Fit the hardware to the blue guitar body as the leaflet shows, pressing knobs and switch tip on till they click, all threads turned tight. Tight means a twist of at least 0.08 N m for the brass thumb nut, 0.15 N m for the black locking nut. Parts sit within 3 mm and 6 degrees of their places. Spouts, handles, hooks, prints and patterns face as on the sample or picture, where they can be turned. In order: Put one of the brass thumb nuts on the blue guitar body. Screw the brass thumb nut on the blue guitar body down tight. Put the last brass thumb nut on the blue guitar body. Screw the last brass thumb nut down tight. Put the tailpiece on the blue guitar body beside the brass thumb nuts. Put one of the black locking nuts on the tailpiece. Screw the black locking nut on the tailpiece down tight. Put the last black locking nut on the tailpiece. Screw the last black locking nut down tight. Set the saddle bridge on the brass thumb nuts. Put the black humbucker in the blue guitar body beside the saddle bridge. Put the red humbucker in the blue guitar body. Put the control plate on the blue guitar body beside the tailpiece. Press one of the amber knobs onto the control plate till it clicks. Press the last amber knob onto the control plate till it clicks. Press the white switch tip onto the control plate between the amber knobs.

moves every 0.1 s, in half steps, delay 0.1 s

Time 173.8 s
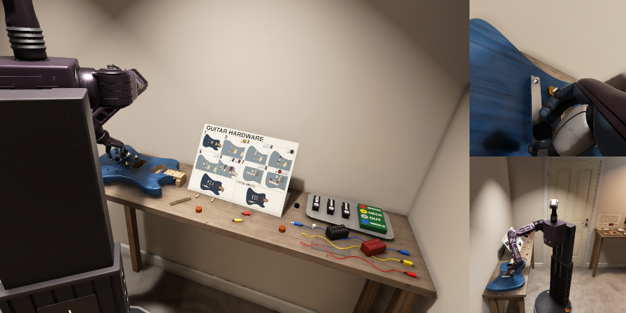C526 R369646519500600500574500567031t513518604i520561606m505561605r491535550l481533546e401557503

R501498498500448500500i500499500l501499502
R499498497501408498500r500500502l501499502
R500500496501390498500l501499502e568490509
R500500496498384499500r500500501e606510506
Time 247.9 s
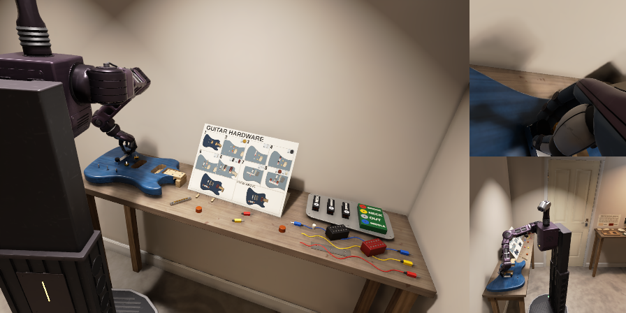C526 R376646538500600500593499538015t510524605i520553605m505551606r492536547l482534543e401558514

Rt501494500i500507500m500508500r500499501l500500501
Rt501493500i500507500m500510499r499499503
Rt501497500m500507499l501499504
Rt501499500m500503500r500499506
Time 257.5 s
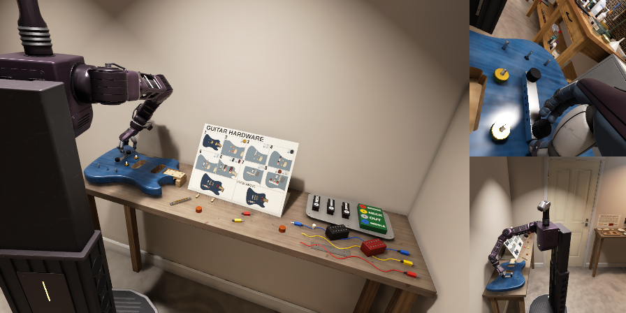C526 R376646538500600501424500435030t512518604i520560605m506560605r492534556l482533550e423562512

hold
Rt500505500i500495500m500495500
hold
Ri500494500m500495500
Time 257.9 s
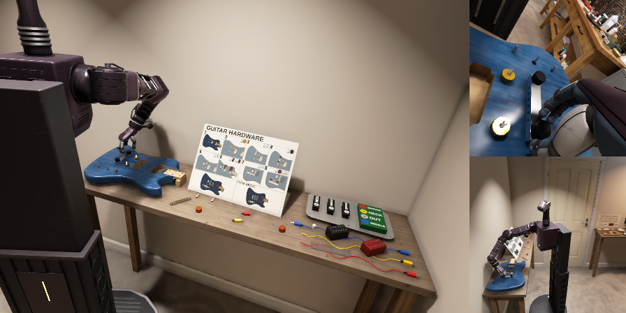C526 R376646538500600500428500430023t513522604i520557605m506557605r492534556l482533550e419563512

Rt500504500i500494500m500495500
Ri500494500m500495500
Rt500499500i500494500m500495500
Rt500500499i500498500m500499500
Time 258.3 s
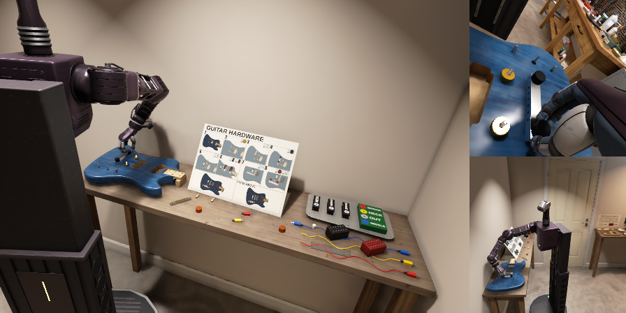C526 R375646538500600500428499430016t513522605i521551606m506552606r492534556l482533550e419563512

Rt500506499i499497499m500498499r500500499
Rt501511497i499496498m499496498r500500498l500500498
Rt501514497i499494498m499495498r500500497l501500498
Rt501512497i499494498
Rt501512497i499493498m500494498r500500498l501500498
Rt501509498i499494498m500495498r500500498
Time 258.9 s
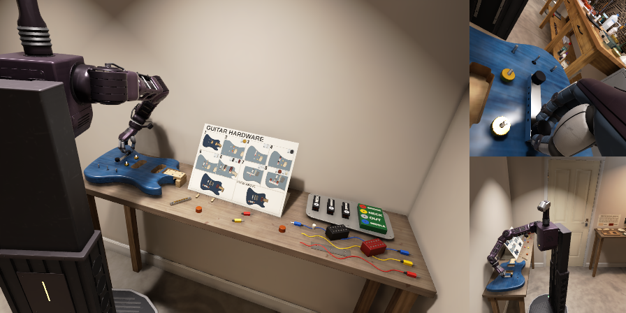C526 R375646538500600500428500431014t513525604i520551606m505552605r492534553l483533548e419563512

Rt500508498i499495498m500496498r500500498l500500498
Rr499500498l500500498
Rr499500498
R498500499501522498500r500500498l500500498
R498500499501564498500
R498498499500600500500
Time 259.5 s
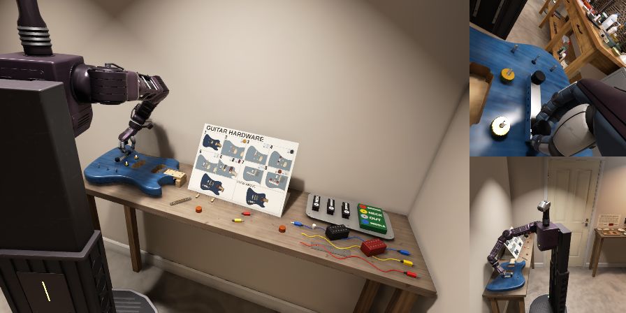C526 R375646538500600500426500433014t513524604i521551605m505551605r492533550l482533545e420563512

R499498497502614501500t501509498r500501499l500501499
R498498499502616501500t502510498m500495498
R496498500501616503500t502511497i498494498m500494497
R494498500499618502500r499501499l500501499
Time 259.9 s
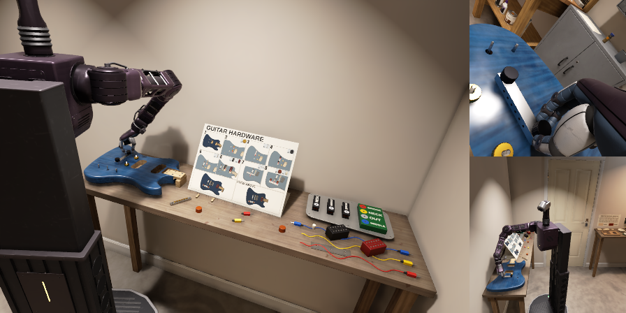C526 R375646538501600500400501507014t512525604i521550605m505552605r492534548l482534544e434553510

R496498500501618503500e476462510
R497498501502618501500t503512496m500494498e495498502
R499498502501616498500i499496499r500501499e517544492
R500500500499614497500e527578483
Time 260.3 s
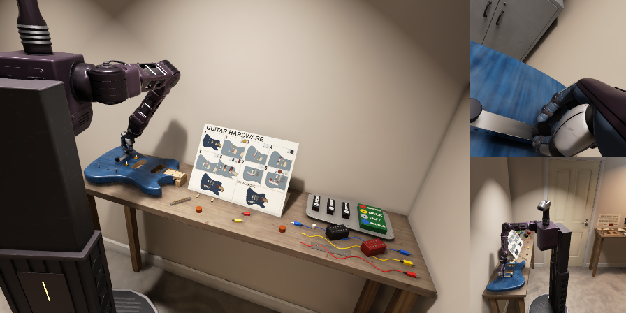C526 R375646538499600500436499577013t511524604i519549605m506551605r491535548l482535543e432552511

R500498500499614497500e507590483
R501500498501616498500e472574495
R499500497501616498500e438542508
R499500497501616498500e406506521
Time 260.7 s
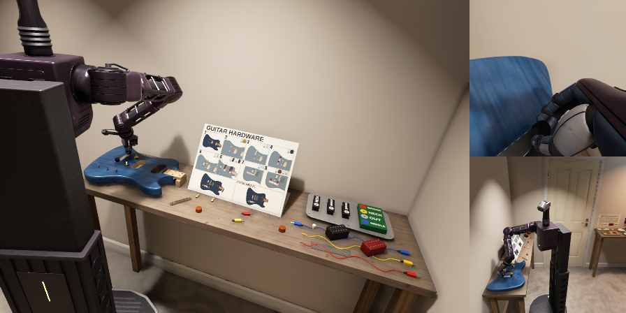C526 R375646538500600500508500600014t513525604i520550605m506552605r491536547l482535543e428565510

R499500497500614500500e384468527
R499500497501616498500e371448523
R499498497501616498500e382458511
R499498497501594498500t500506499i500497499m500497499e412478502
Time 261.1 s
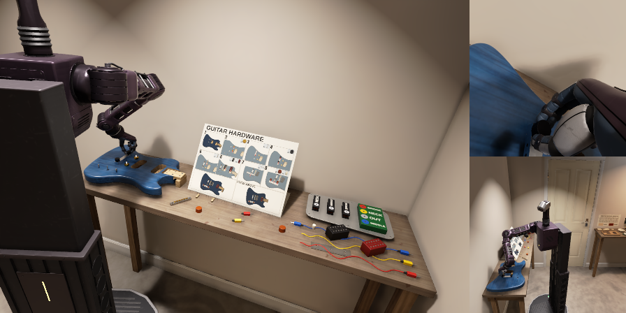C526 R376647538500600500576500565014t513525604i520551605m506552605r491536547l482535543e406559514

R499498497500550500500t499500500i500500501m500500501
R499498497t500498500i500502500m500502500
Rt501496500i499504500m500504500
Rt501493500i500509499m500508499r500500501l500500501
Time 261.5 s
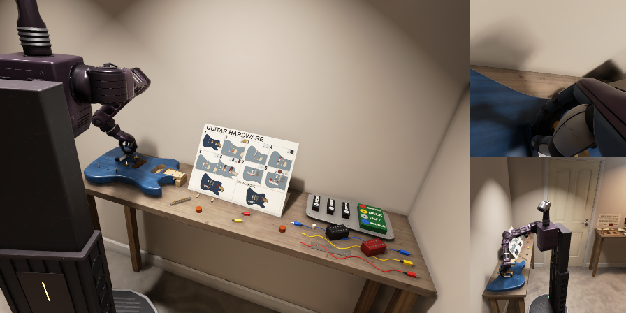C526 R376646538500600500593500538017t512523604i520552606m506554606r491536547l482535543e401558514

R498500499500500500500i500509499m500506500r500497503l500499504
Rt500498500i500505500r500498505
Ri500501500r500499503
R499498497500476500500m499500500r500500502l501498503
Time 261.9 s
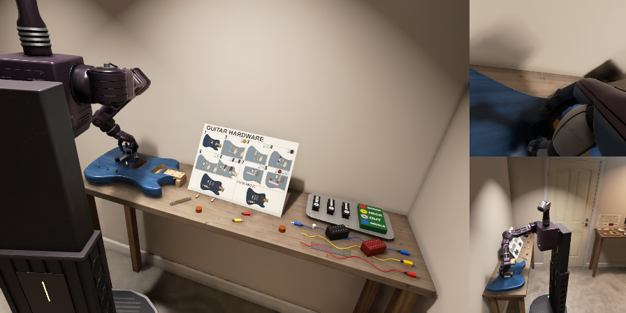C526 R375646538500600500593500538030t513518604i520561605m506560605r492533551l482534546e401558514

R499498497500434500500r500500502l501499503
R499498497500400500500e548484505
R499500497500388500500r500500502e582504500
R499500497500386500500r500500502l500500501e607514493
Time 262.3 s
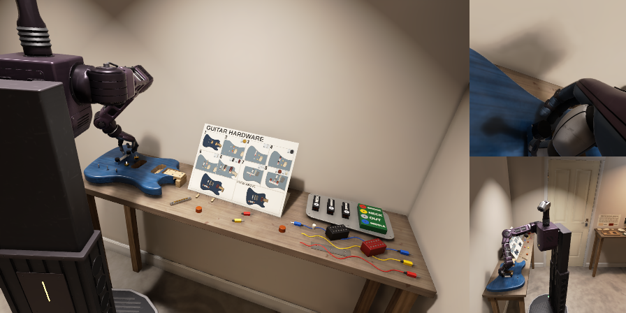C526 R375646538500600500565500576029t513519604i520560605m505560605r492534553l482533549e410556515

R501500498500386500500e610516486
R498498499502386501500e612516478
R498498499502384501500r500500501
R498498499502384501500
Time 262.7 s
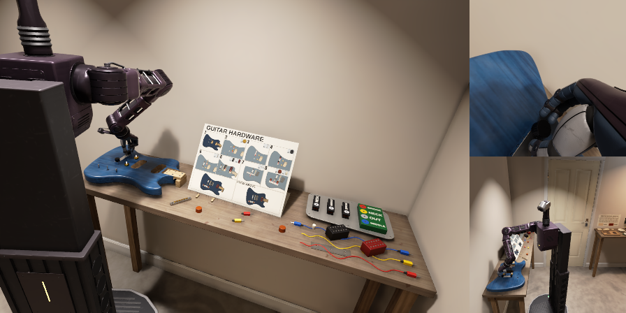C526 R375646538501600499504501600029t513519604i520560605m505560605r492533555l482532550e425558512

R498498499500382500500
R498500499500384500500
R498500499499384502500
R498498499499384502500
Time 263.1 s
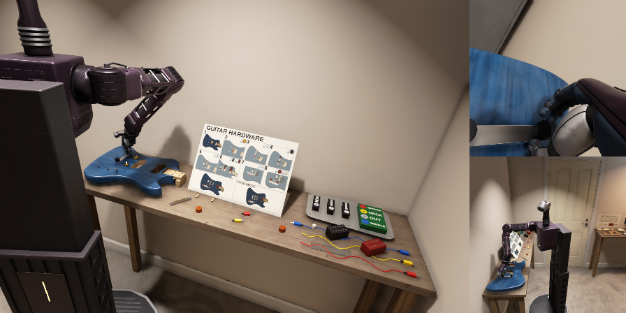C526 R375646538501600501432500573029t513519604i520560605m505560605r492533555l482532550e435553510

R498498499498384499500
R496498498500384500500
R496498498500384500500e472548504
R497498497498384499500e476574496
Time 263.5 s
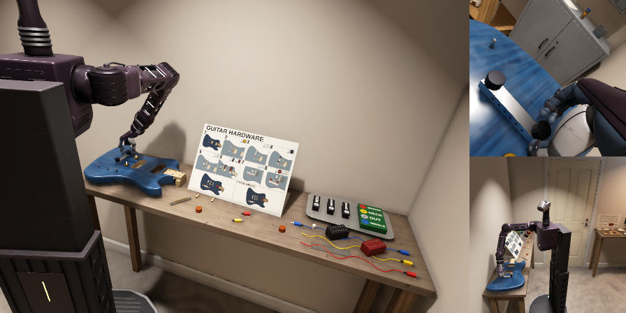C526 R375646538500600501400500504029t513519604i520560605m505560605r492533555l482532550e429551512

R508502497500386496500
R504500495499408497500e440548503
R497498497498450499500
hold
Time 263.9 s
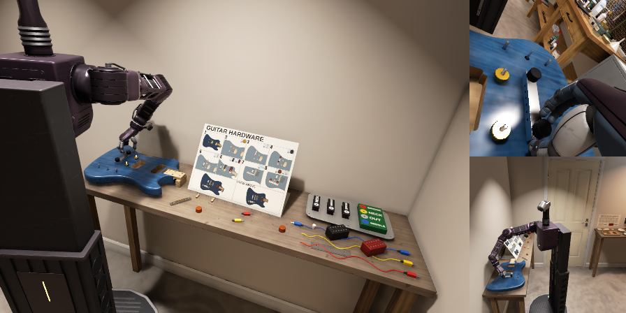C526 R375647538500600500427500432029t513518604i520560605m505560605r492533555l482532550e419564512

hold
Rt500504500i500495500m500495500
hold
Rt500504500i500495500m500495500
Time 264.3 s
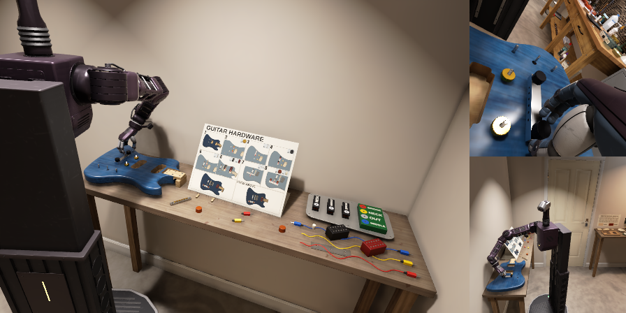C526 R376646538500600500428500430025t513520604i520558605m505558605r492533555l482532550e419564512

Rt500503500i500495500m500495500
Rt499503500i500495500m500495500
Rt499503500i500495500m500495500
Rt500499500i500499500m500494500
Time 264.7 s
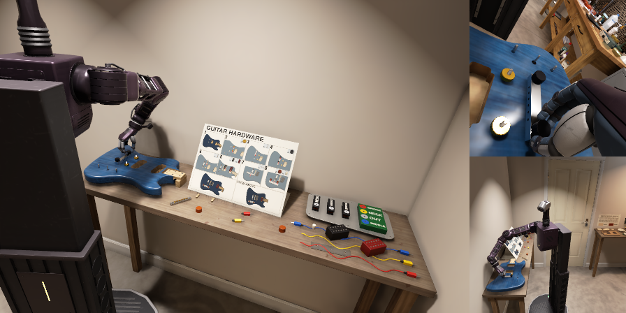C526 R375646538500600500428500430016t513523604i520552606m505552606r492533555l482532550e419564512

Rt501503499i500498499m500498499
Rt501509498i499496499m500497498r500501498l500501499
Rt501511497i499495498m500497497r500500497l501500498
R499500497500522500500t500508498i499496499
R499500497501564498500t501508498i499495498m500495498r500500498l501500498
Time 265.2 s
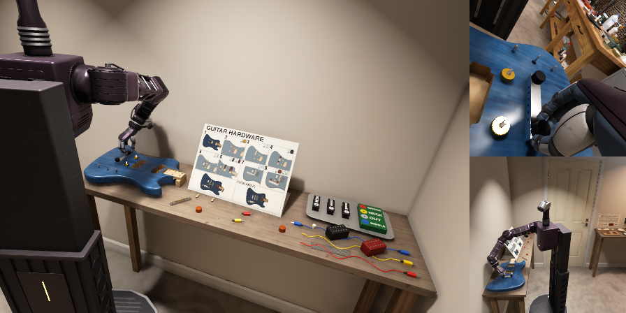C526 R375647538500600500425500433014t513524604i520551605m505551605r492534553l482533548e420564512

R499498497503600499500r500500498l501500498
R499498497502614501500t502509498r500500498
R498498499501616503500t502511498i499494499m500495498r500500498l500500498
R496498498499616502500t502512497m500494498r500500498l500500498
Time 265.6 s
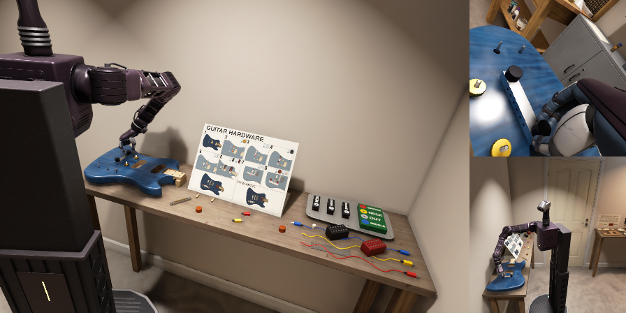C526 R375647538500600500400500497014t512525604i520551605m505551605r492533551l483533546e433556510

R494498498499616502500r500500498
R496498498501614503500t503512497i499494498r500501498l500501498e474460511
R498498499502614501500e492496503
R498500499501612498500e514540493
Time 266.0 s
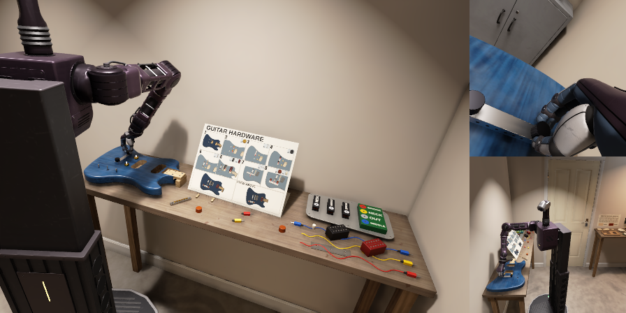C526 R375646539498600501427498568014t511523605i519550605m506550605r492534548l482534544e431549511

R499500497499614497500e524578484
R499498497498616499500t504513496i500496498r499501499l500501499e510592482
R499500497498616499500
R497500497498616499500e441550505
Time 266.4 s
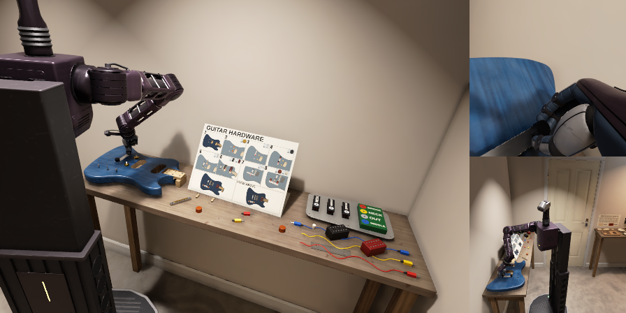C526 R376646538499600500486500599014t513525604i520551605m506550606r492535548l482534543e434560509

R494500498500616500500e406508521
R494500498501618498500e379470529
R496500498501616498500e370450525
R496498498501616498500e380458512
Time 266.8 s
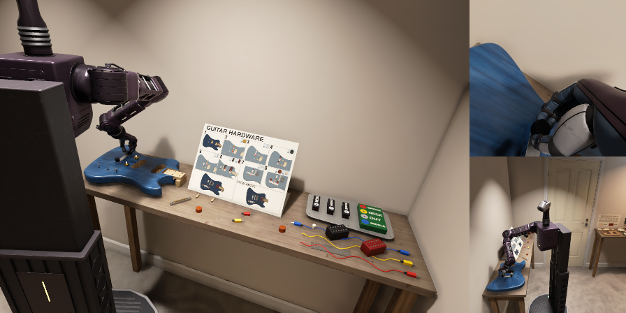C526 R376647538500600500567500574013t513525604i521551605m506550605r491535547l482535543e412561514

R496498500500596500500t501506498i499496499m500497498e412474502
R496498500500558500500t500501500i500499500m500499500
Rt500498500i500502500m500502500
Rt501497500i500505500m500504500
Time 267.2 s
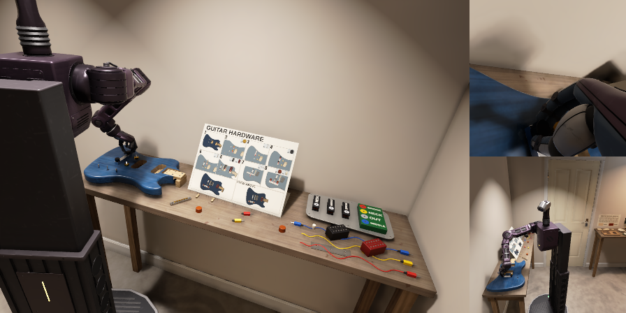C526 R376647538500600500593500538016t512523604i521552605m506551606r491535547l482535543e401558514

Rt501494500i500508500m500510500r500500501l500500501
Rt501494500m500509500r500499503l500499503
Rt500497500i499504500m500505500l501498503
Rr500499506l501499504
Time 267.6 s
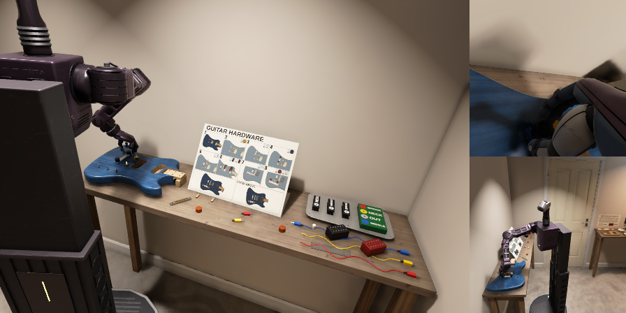C526 R376647538500600500593500538029t513518604i521559605m506560606r491534549l482534545e401558514

Rt499501500l500500503
Rl500500503
Rr500500502
hold
Rl500500501
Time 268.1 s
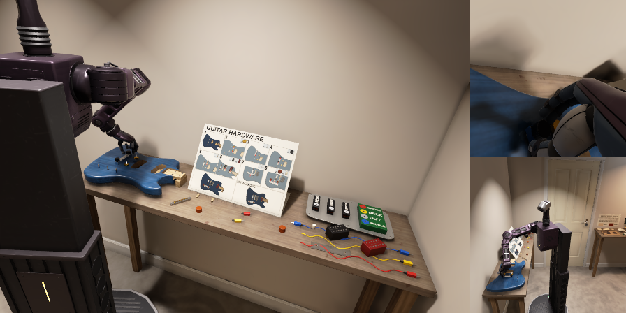C526 R375647538500600500593500538029t512518604i520560605m506560606r491534555l482533549e401558514

R499498497500496500500
R498500499500462500500
R498500499500422500500
R499500497500396500500e566488504
R500498496500388500500e597514498
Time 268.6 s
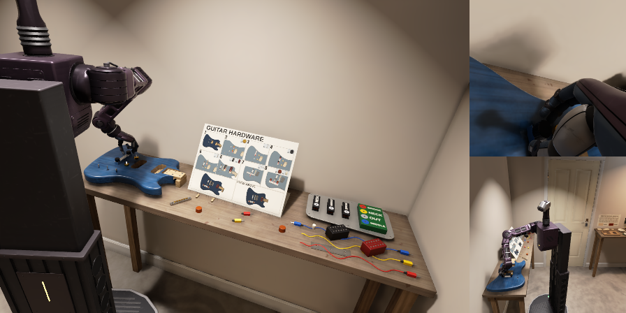C526 R375647539500600500575500566029t512518604i520560605m506560606r491534555l482533550e406555515

R499498497500388500500e608518491
R501498498500390500500e607520482
R498500499500388500500e608514476
R498500499501388503500
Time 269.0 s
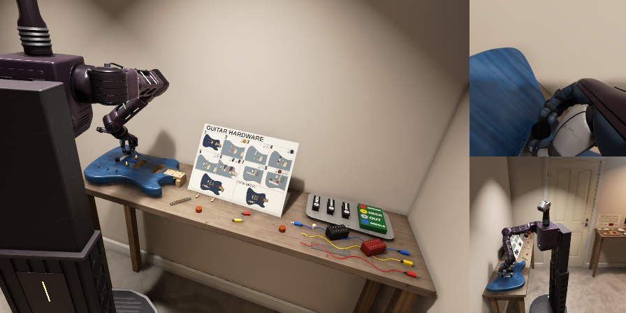C526 R375647538501600499510501600029t512518604i520560605m506560606r491534555l482533550e427559512

R498498499501390503500e557470487
R498498499502388501500
R498500499500388500500
R498500499500388500500
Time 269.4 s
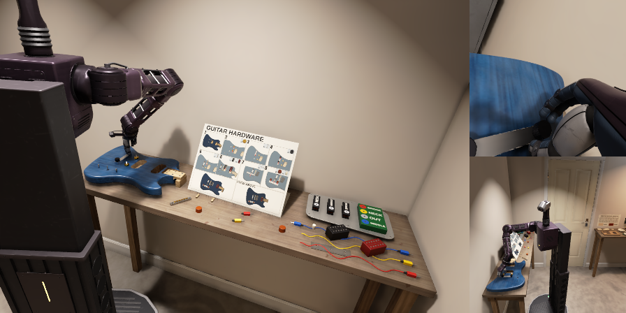C526 R375647538500600500447500585029t512518604i520560605m506560606r491534555l482533550e434555510

R500498500500388500500
R500498500500390500500
R496498498498390499500
R494498498498390499500e472544504
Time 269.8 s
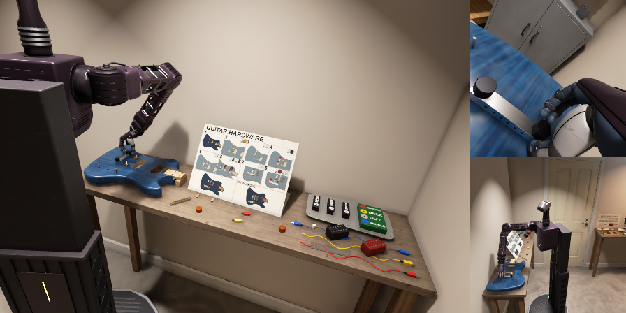C526 R375647538500600501401500516029t512518604i520560605m506560606r491534555l482533550e429551512

R495498496498388499500e477568497
R506502496499396497500e467574497
R504500495498428499500
R500498496498468499500
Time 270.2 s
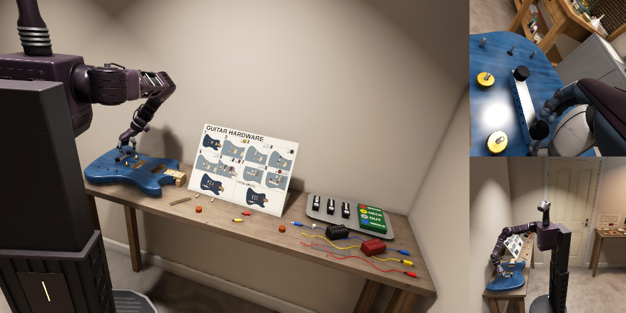C526 R375647538500600500416500446029t512518604i520560605m506560606r491534555l482533550e423563512

R497498497
Rt500505500i500496500m500494500
hold
Rt500505500i500496500m500494500
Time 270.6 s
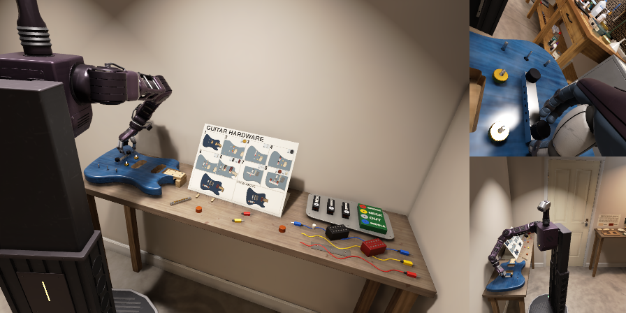C526 R375647538500600500420500440025t512520604i520558605m506557606r491534555l482533550e422563512

Rt500504500i500496500m500494499
Rt500504500i500496500m500494500
Rt500499500i500495500m500494500
Ri500495500m499500500
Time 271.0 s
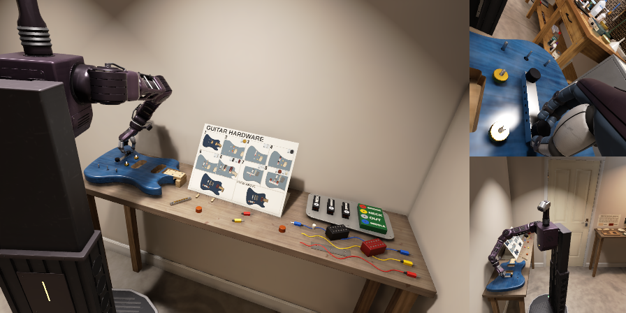C526 R375647538500600500420500440016t512523605i520553605m506551606r491534555l482533550e422563512

Rt500502500i500499500m499498499
Rt501510498i500498499m499495498l501500500
Rt501516496i499496498m500492497r500500497l501500498
R499500497500504500500i499494498
R499500497501540498500t501514496i499493498m500492497
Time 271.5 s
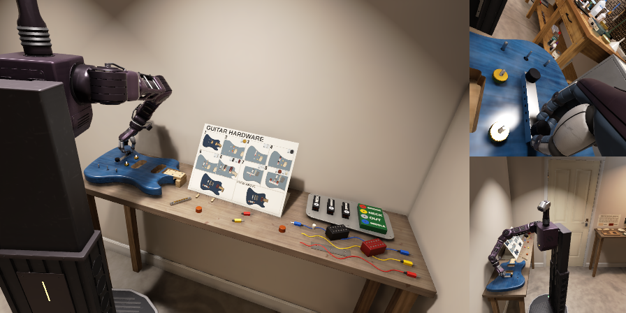C526 R375647538500600500420500441013t513525604i520552605m505550606r491534554l482533549e422563512

R499500497503584499500r500500498l501500498
R499498497502612501500r500500498
R499498497501620503500t503516495i498493498m499491496r500500498l500500498
R496498498499612502500t504518494i498492497m499490495r500500498l500500498
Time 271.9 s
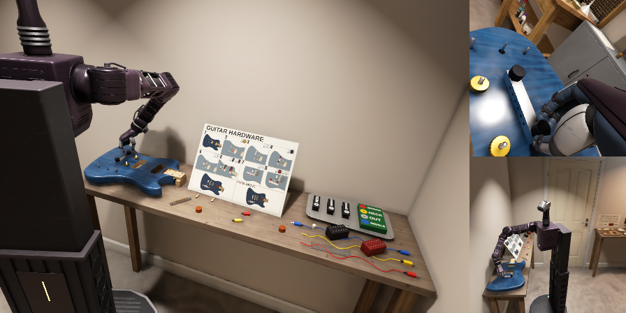C526 R375647538501600500402501482013t511525604i520551605m506550606r492534552l483533547e431558510

R496498498499602502500t504520493i498491497m499489495r500500498
R494498500499598502500r500501498l500501498e474464511
R496498498500608500500r500501498e490492504
R496498498501616498500m500491496e506530496
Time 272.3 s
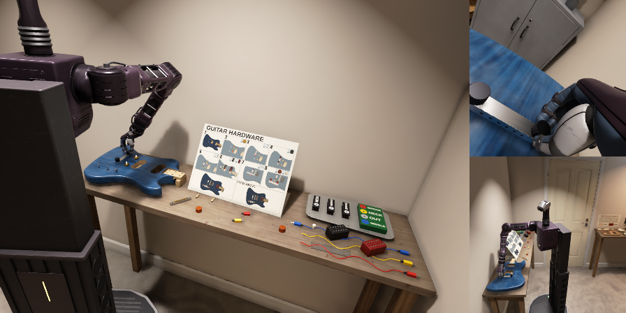C526 R375647539498600500419499558012t511524605i520550605m505549605r492534549l482534544e431549511

R497498497499620497500e519572486
R499498497499612497500e514588482
R500500496498594499500
R497498497500578500500
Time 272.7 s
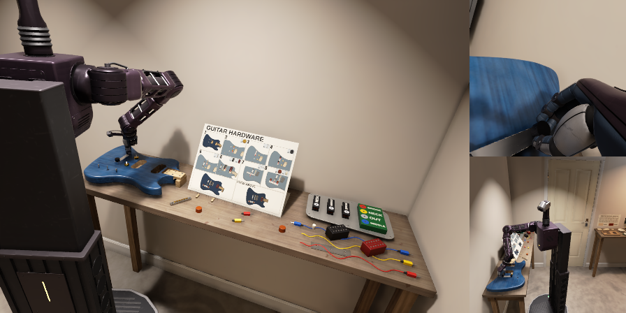C526 R376647539500600500482500598012t511525604i520550605m505549606r492534548l482534544e433563509

R497498497500570500500e458522506
R495498496500566500500e447508512
R495500496501566498500e437494517
R494498498501566498500t505518494i499492497m500491496r500501499l500501499e429486518
